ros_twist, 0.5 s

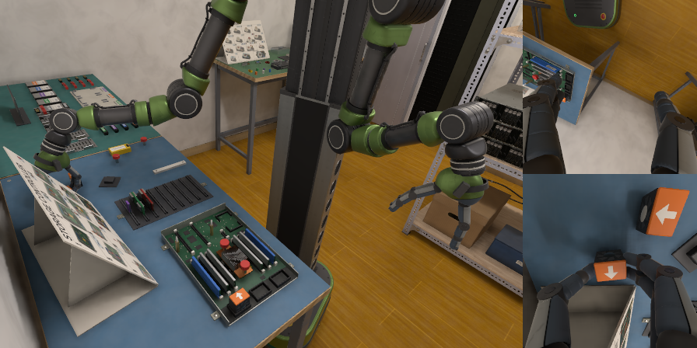R 522 -566 38, -1 0 -100, -98 17 1, 33, tips 0 -25 144, 12 26 146, -12 25 147. L 256 424 229, 19 -26 -95, 5 97 -25, 126, tips 0 75 145, 12 -74 147, -12 -74 146. Base. Camera 919 346 702, -73 -38 -57, -51 86 7

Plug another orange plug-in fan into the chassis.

right_twist: {linear: {x: -0.007, y: 0.002, z: 0.050}, angular: {x: 0.00, y: 0.00, z: 0.00}}
right_gripper: {position: 0.018}
right_thumb: {thumb_x: 0.000, thumb_y: 0.000, thumb_z: 0.000}
right_index: {index_x: 0.000, index_y: 0.000, index_z: -0.002}
right_middle: {middle_x: 0.000, middle_y: 0.000, middle_z: 0.000}
left_twist: {linear: {x: 0.000, y: 0.000, z: 0.000}, angular: {x: 0.00, y: 0.00, z: 0.00}}
left_gripper: {position: 0.126}
left_thumb: {thumb_x: 0.000, thumb_y: 0.000, thumb_z: 0.000}
left_index: {index_x: 0.000, index_y: 0.000, index_z: 0.000}
left_middle: {middle_x: 0.000, middle_y: 0.000, middle_z: 0.000}
cmd_vel: {linear: {x: 0.000, y: 0.000}, angular: {z: 0.000}}
